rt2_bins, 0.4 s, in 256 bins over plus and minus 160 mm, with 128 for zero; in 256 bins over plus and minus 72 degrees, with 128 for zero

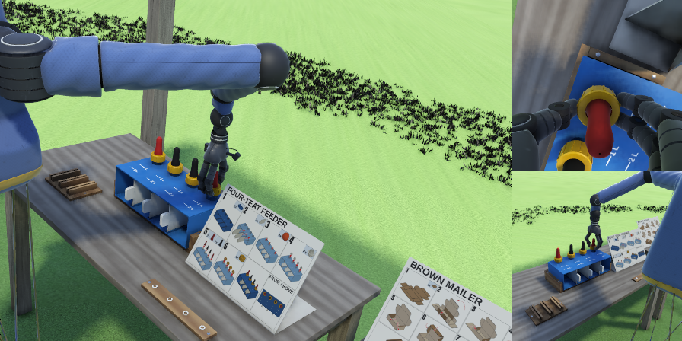R 761 -309 194, 0 0 -100, -99 -11 0, 47, tips 0 -34 176, 15 36 178, -15 34 178. Base. Camera -664 -1280 1093, 79 45 -43, 55 -83 14

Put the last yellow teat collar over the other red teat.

0 128 127 127 128 128 60 202 128 123 130 128 132 129 128 132 129 128 128 128
